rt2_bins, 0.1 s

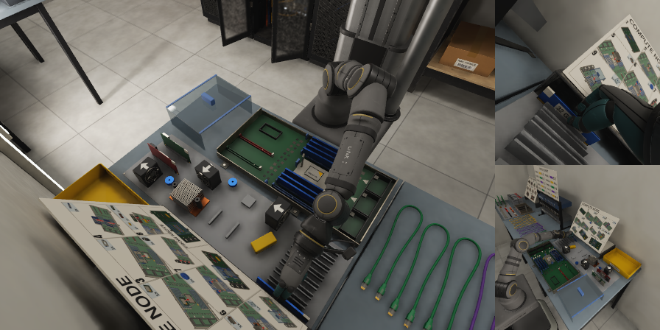R 705 226 26, 47 -1 -88, 88 -1 47, 0, tips 13 34 104, 14 47 106, 5 37 60. Base. Camera 823 269 684, -42 -40 -81, -63 77 -5

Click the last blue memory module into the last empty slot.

0 127 128 134 128 128 128 255 128 128 128 128 128 128 128 128 126 128 128 128
